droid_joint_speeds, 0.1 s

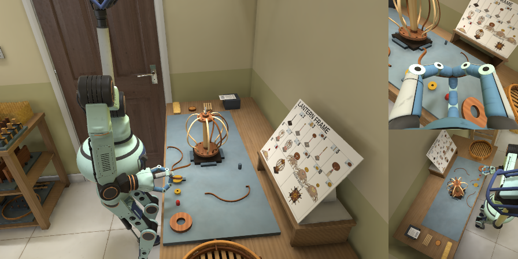R joints 83 53 122 75 85 -78, 249 -295 157, 91 36 -20, 34 -93 -16, 4, tips 0 -9 131, 7 2 131, -12 7 132. Torso joints 307. Base. Camera 310 -1094 851, 4 85 -52, 100 -7 -5

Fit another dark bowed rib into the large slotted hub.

[-0.45, -0.66, 0.30, -0.20, -0.34, -0.49, 1.00, 0.000, 0.000, 0.000, 0.000, 0.000, 0.000, 0.000, 0.000, 0.000, 0.000, 0.000, 0.000, 0.00]
